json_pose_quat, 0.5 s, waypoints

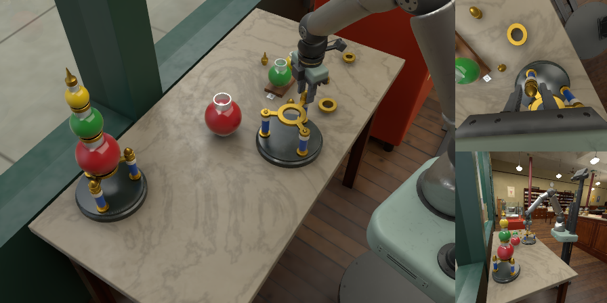R 499 7 140, 0 0 -100, -96 27 0, 35. Base. Camera -106 814 1085, 49 -41 -77, -67 -74 -3
{"arm": {"position": [0.499, 0.007, 0.140], "rotation": [0.000, -0.606, 0.796, -0.003], "gripper": 0.035}, "base": [0.000, 0.000, 0.000]}

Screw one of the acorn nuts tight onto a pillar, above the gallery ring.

{"arm": {"position": [0.499, 0.007, 0.139], "rotation": [-0.001, -0.926, 0.379, -0.001]}}
